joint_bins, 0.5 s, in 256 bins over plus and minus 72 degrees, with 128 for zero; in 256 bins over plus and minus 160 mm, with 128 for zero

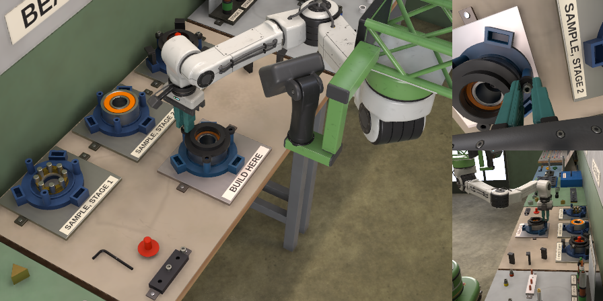R joints 47 84 -94 114 83 -89 164, 831 14 81, 0 0 -100, 99 -12 0, 17. Torso joints 405. Base. Camera 91 1066 1364, 35 -59 -73, -86 -51 0

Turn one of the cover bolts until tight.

128 129 129 128 129 127 127 46 128 128 128 128
